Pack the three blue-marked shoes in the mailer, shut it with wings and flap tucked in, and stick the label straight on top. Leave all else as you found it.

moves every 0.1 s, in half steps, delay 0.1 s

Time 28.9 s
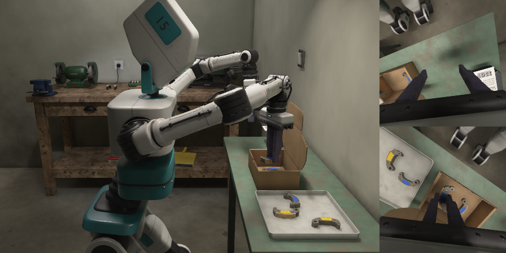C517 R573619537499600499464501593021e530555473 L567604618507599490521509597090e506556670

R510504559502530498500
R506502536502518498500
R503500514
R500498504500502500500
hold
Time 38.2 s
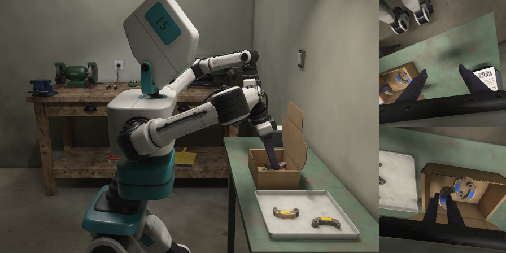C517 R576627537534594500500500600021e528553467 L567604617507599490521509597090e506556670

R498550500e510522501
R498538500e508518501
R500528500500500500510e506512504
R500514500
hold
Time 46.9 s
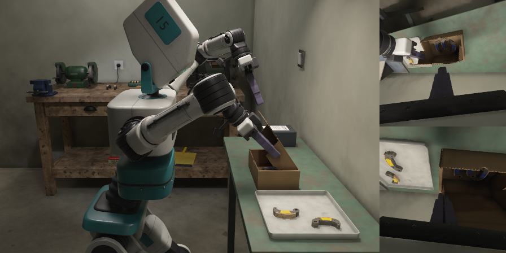C517 R575611527571570498506496600002e517544456 L567576564534588467513530594000e509537652

L519518451e524496462
L512512469498500502500e515498477
L505506486
hold
hold
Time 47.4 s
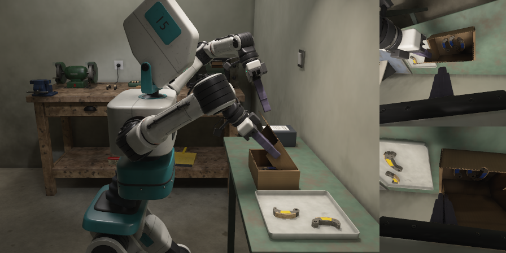C517 R575611527571570498506496600002e517544456 L570579554532589466512532594000e515535642

hold
L498508502
L494516502
L488520503
L480520501
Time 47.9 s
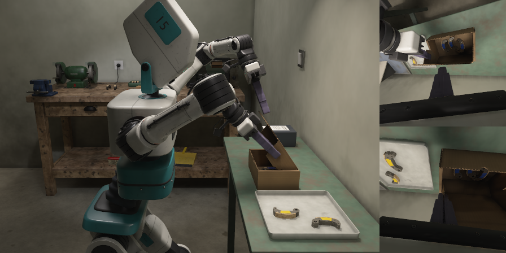C517 R575611527571570498506496600002e517544456 L569581554532588466512532594000e515536643

L474516502
L468514502
L466516500
L468518500
L474518500
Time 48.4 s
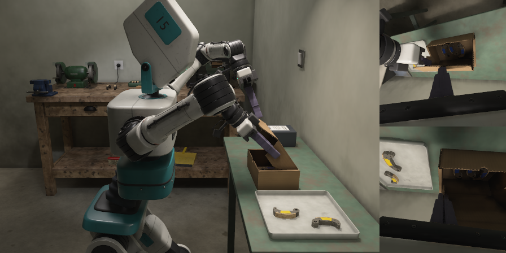C517 R575611527572569499505495600002e517544456 L563586555533588465512532594000e513536647

R502500498498502504511 L480518499
L486512499
hold
hold
hold
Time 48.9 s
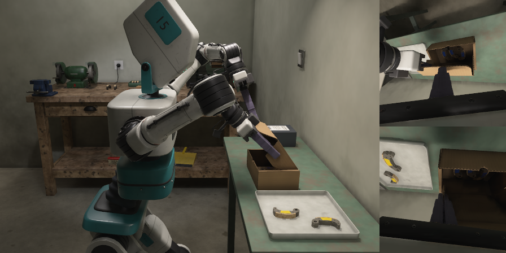C517 R575611527572569499505495600005e517544455 L560588555533588465512532594000e512536648

R504498500
R502496500
R494490500
R484478499
R468462494
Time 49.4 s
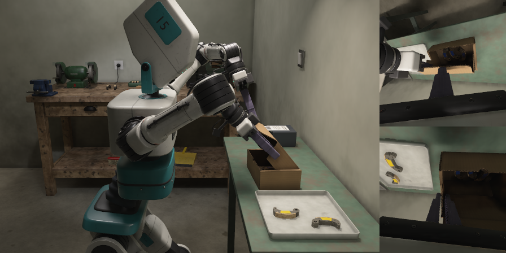C517 R574610526571570498506496600013e517544456 L559588555533588465512532594000e512536648

R459450485500500502487
R478460467504498506500
R505476452509496509500 L498508500
R524488464513492517500
R531498490516486523500
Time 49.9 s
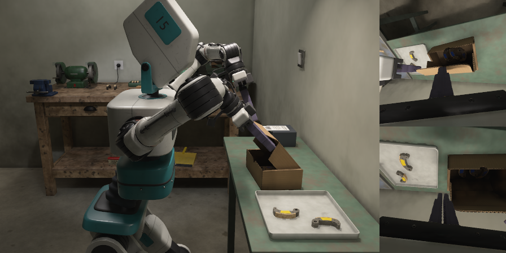C517 R569602519568574503503492600000e508544445 L559588555532588466512532594000e512536648

R534502502518484525500e496530474
R534500504520484525500e501526484
R534498504518484525500
R534498504518484525500
R535500510520486525500
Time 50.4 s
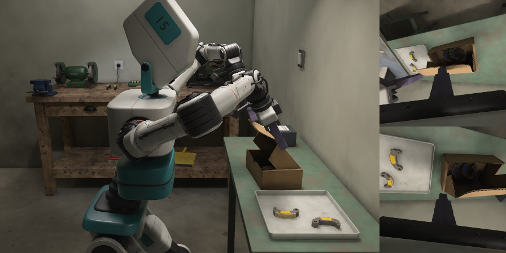C517 R579601519546585526492475596000e508552438 L559589555532588466512532594000e512537648

R535504516518486523500
R534512536515488521500
R534518558513492521500
R531526574511496519500
R529532584509498517500e553512573
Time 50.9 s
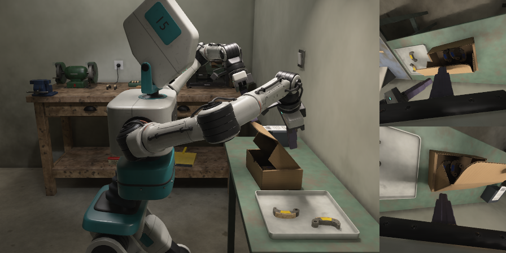C517 R588604529522588543490458590000e519559447 L559589555532588466512532594000e512537648

R530534588509500517500e549514579
R525532585509500515500e543520577
R512530565507500512500
R501528544504500506500
R489522521502500502500
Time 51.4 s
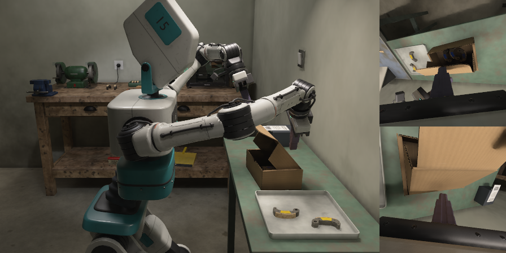C517 R594613551508586550496451587000e532564467 L559589555532588466512532594000e512537648

R482516505 L500504500
L496510500e496496502
L492518501
R500502500 L492524501
L494530500
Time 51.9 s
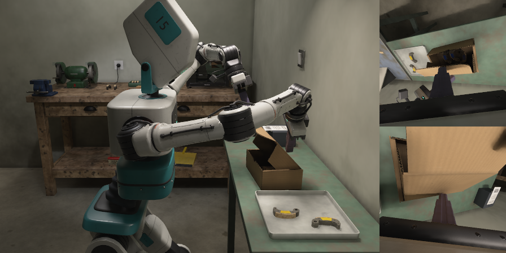C517 R591616552508586550496450587000e532565466 L558591555532588466512532594000e512536649

L498532500
L500532500
R498502500 L500536500
L502542502
R498502500 L504544500e506506500
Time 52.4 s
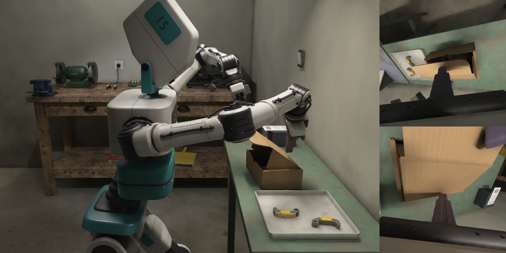C517 R591616552508586550496450587000e532565466 L557600555532588466512532594000e513539650

R498504500 L506542500
R498504498 L508536499
L510530501
R500502500 L508518501
hold
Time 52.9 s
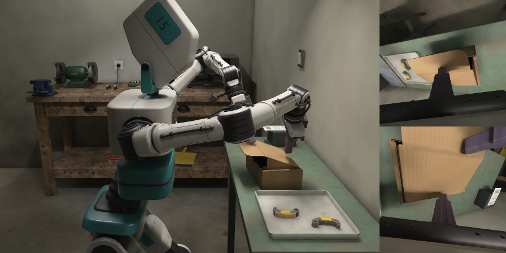C517 R590617552508586550496450587000e532566465 L558609555531588466512532594000e516541649

hold
hold
L504488500
L508472501
L510456503500500498500
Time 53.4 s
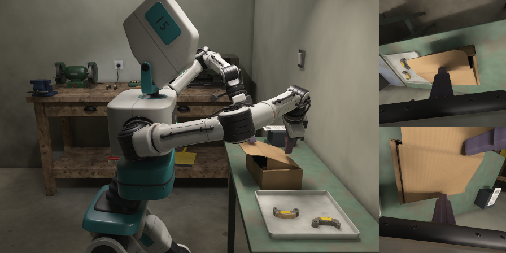C517 R590617552508586550496450587000e532566465 L559608555532588466512532594000e516541649

L512442505502498496500e484482499
L504432506501494490500e474470494
L494428502503490484500e467462492
L484434501505486478500e459456489
R498500500 L476444500506486474500e453452483
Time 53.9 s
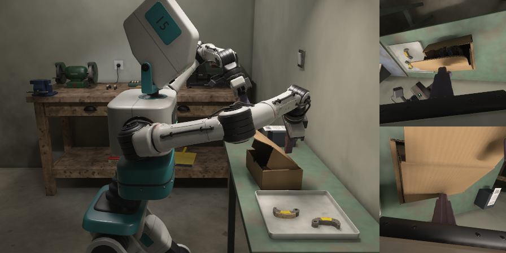C517 R590617552508586550496450587000e532566465 L560590556542585469509529595000e510535649

L466472494508488469500
L461500488508492469500e470464472
L469512488506496476500e492482474
L479514491503498484500e499488478
L490510495501498492500e497492488
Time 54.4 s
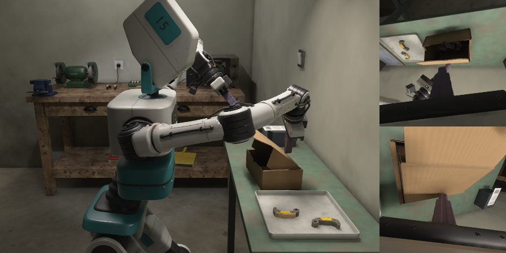C517 R590617552508586550496450587000e532566465 L551587554565573479508521597000e501525642

L496502498
hold
hold
R500502502500498500500 L500510500500502498500
R500502506500494500500 L500520498
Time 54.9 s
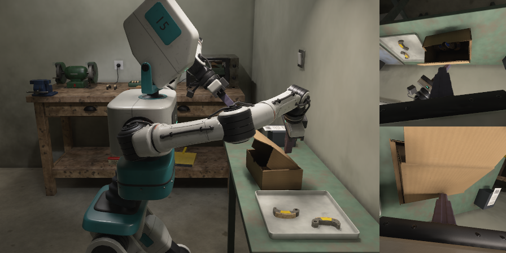C517 R590617552508586550496450587000e532566465 L550587554567571479508521598000e501524641

R501502510500490500500 L502528498500500496500
R499502512500486500500 L504532498502500496500
R499502510500488500500 L506526500
R498502506500492500500 L508518501500500498500
R500502504 L504516502
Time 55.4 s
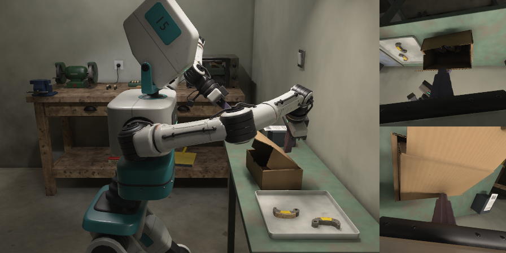C517 R590617554503586550487450586000e534567469 L552595553569569480509520598000e503524638

L502520500
L504524502
L506526502
R500500502 L510528501e509502489
L512526501e509502491
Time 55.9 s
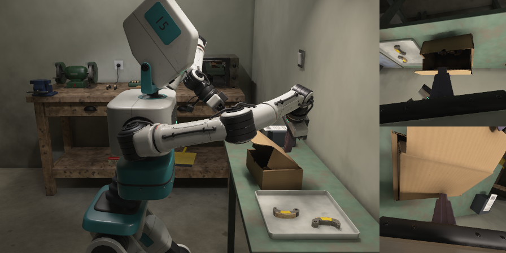C517 R590617555503586551486450586000e534567470 L551600553569569479509520598000e505524637

L510518501e510502495
hold
hold
hold
L510510501500500500500
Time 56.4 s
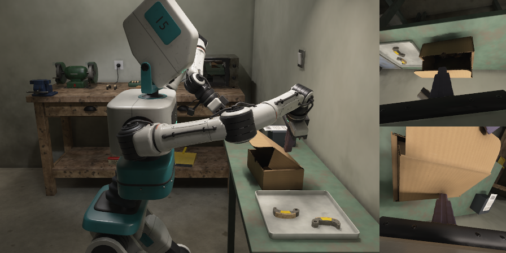C517 R590616555503586551486450586000e534567470 L552602553569569479509520598000e506524635

L510520501
L512526501
L514526501
L516526501502500496500
L518524501
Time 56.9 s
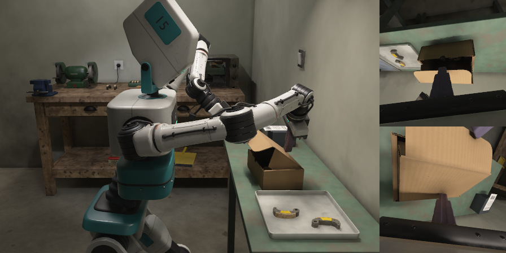C517 R591616555503586551486450586000e534567470 L553608553569569479509520598000e509526634

R498504500500500502500 L518522501
L520520501e512508495
L522518503500500502500e510508501
L522516503498500506500e511512509
L522514503499500514500
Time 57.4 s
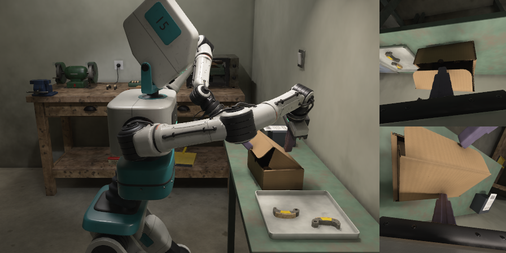C517 R591616555503586551487450586000e534567470 L557614554568570479510520598000e513528632

L518510501497500520500
L512504501497500514500
hold
hold
R498506500 L510500501499500512500
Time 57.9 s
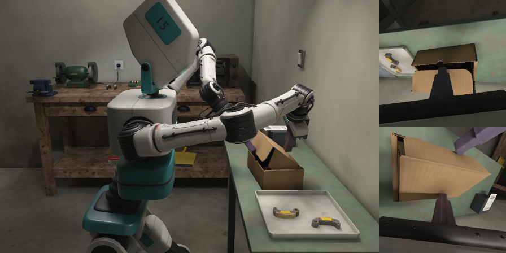C517 R591616555503586551487450586000e534567470 L559616554560577478508522597000e514532637

R496508500500502502500 L516502503495502522500
R496508500 L516502503494502524500
R494510500 L512502501494502524500
R494512500 L508504501494502524500
R494514500 L504506502493502520500
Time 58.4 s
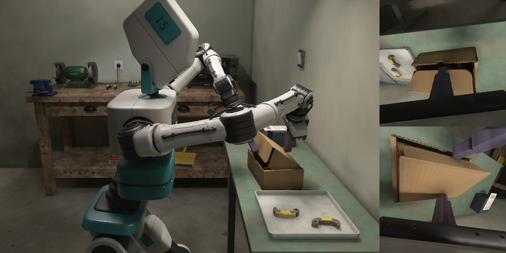C517 R590617555504586551487450585000e534567469 L562617554542587473504528596000e517537642

R494516500 L502508500493502512500
R494518500 L502510500e501506508
R494518500 L502510500498500498500e498498500
R494518500 L500512500e500498500
R494518500 L500510500
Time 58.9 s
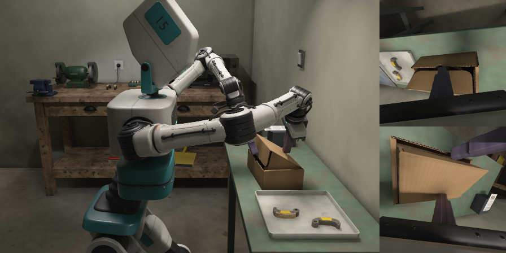C517 R589617555504586551487449585000e533568468 L561620554535588469503532595000e519541645

R496518500 L500508500
R496518500 L502506500
hold
L504498502
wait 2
R500520500 L500498500
